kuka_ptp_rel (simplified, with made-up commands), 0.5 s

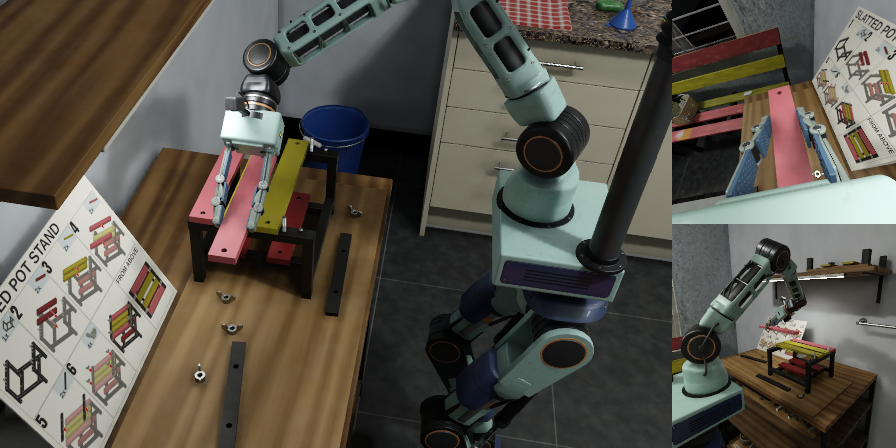R joints 24 39 40 93 38 53 74, 554 268 275, 0 81 -59, 100 1 1, 44. Torso joints 378. Base. Camera 279 1202 1064, 9 -77 -64, -99 -16 5

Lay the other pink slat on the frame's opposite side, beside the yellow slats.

PTP_REL {A1 15.49, A2 -7.36, A3 -0.28, A4 11.86, A5 2.39, A6 7.19, A7 -11.47}
GRIP(33.0)
